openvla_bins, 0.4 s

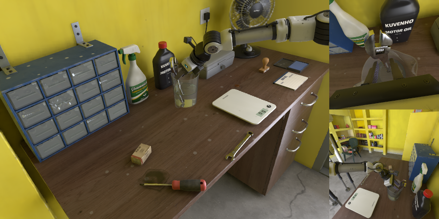R 68 -148 1038, -47 42 78, 63 -47 63, 31. Camera 629, -7 -81 -59

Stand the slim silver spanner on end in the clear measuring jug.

140 114 105 125 128 131 72
